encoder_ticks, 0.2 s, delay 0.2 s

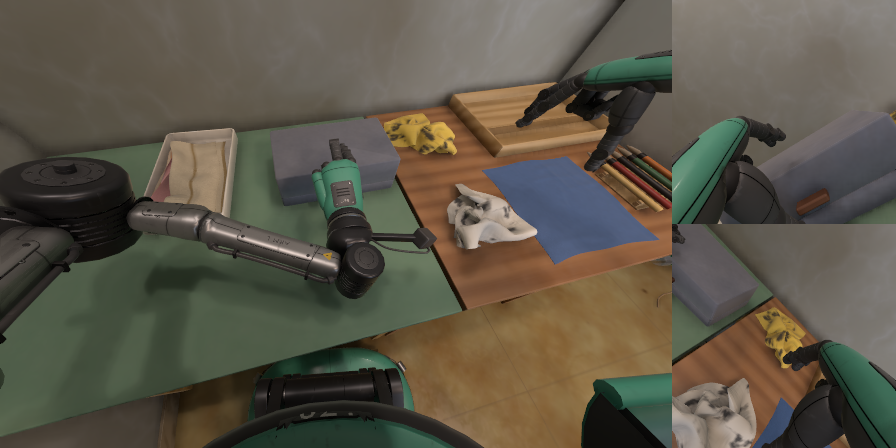R joints 110 100 -79 119 98 -67 -1, 457 -379 202, 1 0 -100, 93 36 1, 96, tips 15 -12 123, 24 106 124, 7 106 126, -10 40 66, -21 39 59. L joints 86 15 -106 118 -16 -111 106, 496 -45 95, 74 2 -67, -66 -11 -74, 96, tips 15 12 123, 24 -105 125, 6 -107 125, -10 -40 67, -21 -39 59. Torso joints 159. Base. Head -4 44. Camera 180 -6 424, 53 -5 -85, -7 -100 2
3294,3181,1143,3406,3158,1283,2038,96,15,-12,123,24,106,124,7,106,126,-10,40,66,-21,39,59,3028,2220,844,3392,1870,786,3254,96,15,12,123,24,-105,125,6,-107,125,-10,-40,67,-21,-39,59,159,0,0,2048,2003,2549

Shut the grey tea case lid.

3294,3181,1143,3406,3158,1284,2038,96,15,-12,124,24,106,124,7,107,126,-10,40,66,-22,40,59,3045,2282,992,3507,2048,778,3184,96,15,12,123,24,-106,125,6,-107,125,-10,-40,67,-22,-39,60,159,0,0,2048,2005,2548
